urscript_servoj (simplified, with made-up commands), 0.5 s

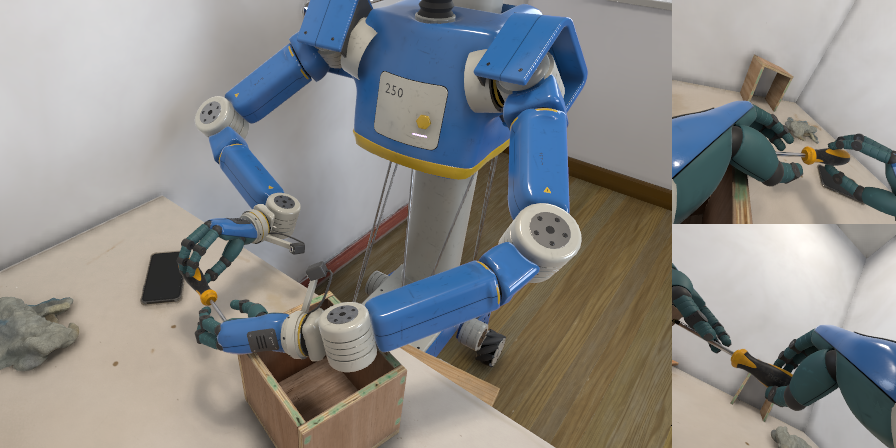R joints 42 43 -71 108 -50 -77 111, 634 -99 861, 89 4 -45, 45 -13 88, 26, tips 15 25 124, 24 65 125, 7 66 125. L joints 53 38 -54 66 138 -38 -4, 668 5 863, -29 -89 -35, -95 31 -1, 30, tips 15 -24 125, 24 -69 126, 6 -69 125. Torso joints 517. Base. Camera 1004 483 1443, -64 -49 -59, -61 79 0
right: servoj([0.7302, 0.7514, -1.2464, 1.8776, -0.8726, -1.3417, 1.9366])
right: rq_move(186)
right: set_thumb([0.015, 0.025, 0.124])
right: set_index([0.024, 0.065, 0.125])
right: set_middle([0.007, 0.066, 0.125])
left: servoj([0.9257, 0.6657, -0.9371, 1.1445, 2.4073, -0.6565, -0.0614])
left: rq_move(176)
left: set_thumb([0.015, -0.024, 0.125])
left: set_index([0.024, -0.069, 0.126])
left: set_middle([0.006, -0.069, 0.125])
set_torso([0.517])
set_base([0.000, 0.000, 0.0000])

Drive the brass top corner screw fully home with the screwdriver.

right: servoj([0.7480, 0.7444, -1.2615, 1.8650, -0.8618, -1.3487, 1.9438])
right: rq_move(226)
right: set_thumb([0.017, 0.042, 0.120])
right: set_index([0.023, 0.059, 0.124])
right: set_middle([0.006, 0.056, 0.122])
left: servoj([0.9133, 0.6408, -0.9271, 1.1060, 2.4113, -0.6740, -0.0872])
set_base([0.000, 0.000, 0.0001])
